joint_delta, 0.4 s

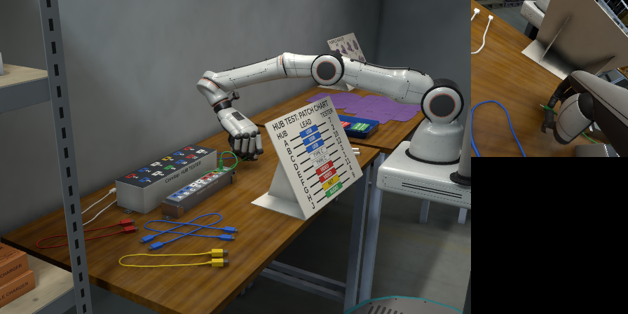R joints -12 71 37 -38 139 149, 651 164 899, -4 1 -100, -98 19 4, 0, tips 25 54 154, 26 80 156, 9 64 89, -15 61 79, -31 60 72. Torso joints 577. Base. Camera -183 1638 1560, 48 -80 -36, -86 -51 1

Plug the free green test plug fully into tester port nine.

R489481468314659277500t501509496i501491496m500500500r500501500l501500500
